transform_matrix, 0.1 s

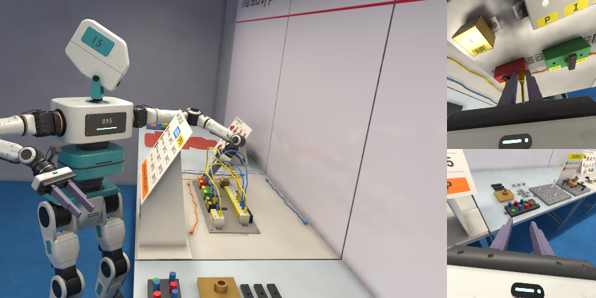R 576 -357 206, 85 23 -47, 26 -96 0, 44. L 318 503 69, -42 -32 -85, 61 -80 0, 21. Base. Camera 1612 -978 752, -61 75 -25, 75 65 11
right matrix: 0.452 0.264 0.852 0.576 0.125 -0.964 0.233 -0.357 0.883 0.001 -0.469 0.206; gripper: 0.044
left matrix: 0.676 0.607 -0.419 0.318 0.515 -0.795 -0.320 0.503 -0.527 0.001 -0.850 0.069; gripper: 0.021
base: 0.000 0.000 0.000

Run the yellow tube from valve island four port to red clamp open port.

right matrix: 0.451 0.263 0.853 0.576 0.125 -0.965 0.231 -0.357 0.884 0.002 -0.468 0.206
left matrix: 0.679 0.607 -0.414 0.331 0.518 -0.795 -0.315 0.514 -0.520 -0.001 -0.854 0.088
